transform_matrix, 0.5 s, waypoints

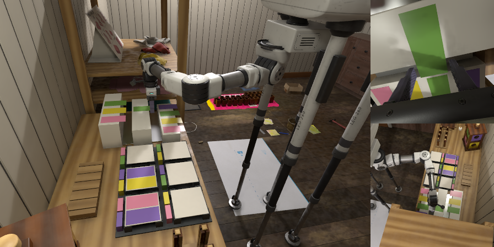R 717 -207 96, 0 0 -100, 1 -100 0, 62. Base. Camera 753 798 659, -18 -82 -55, -98 19 4
matrix: 1.000 0.009 -0.002 0.717 0.009 -1.000 -0.004 -0.207 -0.002 0.004 -1.000 0.096; gripper: 0.062
base: 0.000 0.000 0.000

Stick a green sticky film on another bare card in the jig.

matrix: 1.000 0.009 0.000 0.718 0.009 -1.000 -0.004 -0.207 0.000 0.004 -1.000 0.091; gripper: 0.046
